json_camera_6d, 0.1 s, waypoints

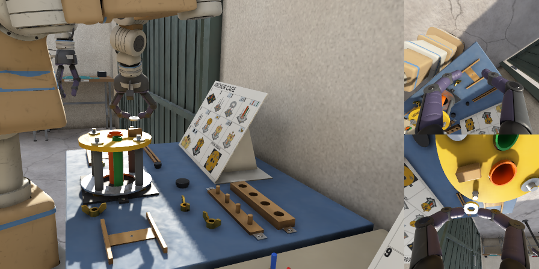R -198 -47 940, -7 79 61, -99 0 -11, 21, tips 0 -20 130, 0 18 131. L -467 -145 1129, -3 97 24, 25 -23 94, 38, tips 0 28 146, 0 -27 146. Base. Camera 367, 3 -97 -24
{"right": {"position": [-0.198, -0.047, 0.940], "rotation": [0.091, 0.617, -0.782, -0.994, 0.002, -0.113], "gripper": 0.021, "thumb": [0.000, -0.020, 0.130], "index": [0.000, 0.018, 0.131]}, "left": {"position": [-0.467, -0.145, 1.129], "rotation": [-0.968, -0.091, 0.233, 0.248, -0.226, 0.942], "gripper": 0.038, "thumb": [0.000, 0.028, 0.146], "index": [0.000, -0.027, 0.146]}, "base": [0.000, 0.000, 0.000]}

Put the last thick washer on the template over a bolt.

{"right": {"position": [-0.203, -0.044, 0.936], "rotation": [0.093, 0.614, -0.784, -0.993, -0.003, -0.121], "gripper": 0.007, "thumb": [0.000, -0.015, 0.128], "index": [0.000, 0.011, 0.127]}, "left": {"position": [-0.466, -0.145, 1.129], "rotation": [-0.968, -0.091, 0.233, 0.248, -0.226, 0.942], "gripper": 0.039, "thumb": [0.000, 0.028, 0.146], "index": [0.000, -0.027, 0.146]}, "base": [0.000, 0.000, 0.000]}
